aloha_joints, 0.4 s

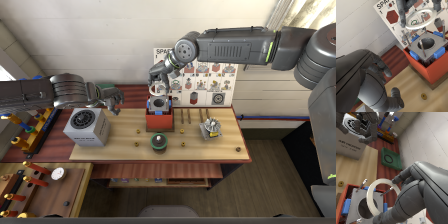R joints 102 22 -109 88 108 -38 -3, 543 39 1044, -5 4 -100, 44 90 1, 46, tips 13 -1 105, 13 77 107, 5 38 53, -8 35 47, -18 35 43. L joints 107 64 -118 131 54 -51 77, 460 172 1019, -3 -19 -98, -99 14 0, 13, tips 14 -21 90, 14 -58 91, 5 -36 62, -9 -34 55, -18 -33 50. Torso joints 769. Base. Head 0 53. Camera 129 1 1431, 60 0 -80, 0 -100 0
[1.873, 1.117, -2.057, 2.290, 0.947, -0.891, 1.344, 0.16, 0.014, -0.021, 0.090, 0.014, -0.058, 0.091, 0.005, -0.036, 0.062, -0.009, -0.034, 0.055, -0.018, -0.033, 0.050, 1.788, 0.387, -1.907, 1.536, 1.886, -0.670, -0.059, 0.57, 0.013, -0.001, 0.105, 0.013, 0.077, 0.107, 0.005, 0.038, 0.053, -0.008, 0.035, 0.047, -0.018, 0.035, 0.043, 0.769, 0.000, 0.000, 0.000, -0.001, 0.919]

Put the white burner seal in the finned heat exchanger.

[1.847, 1.101, -2.041, 2.350, 0.902, -0.902, 1.402, 0.16, 0.014, -0.021, 0.090, 0.014, -0.058, 0.091, 0.005, -0.037, 0.062, -0.009, -0.034, 0.055, -0.017, -0.033, 0.050, 1.765, 0.379, -1.913, 1.530, 1.869, -0.650, -0.058, 0.38, 0.013, 0.011, 0.106, 0.013, 0.070, 0.108, 0.005, 0.038, 0.053, -0.008, 0.035, 0.047, -0.018, 0.035, 0.043, 0.769, 0.000, 0.000, 0.000, 0.000, 0.918]
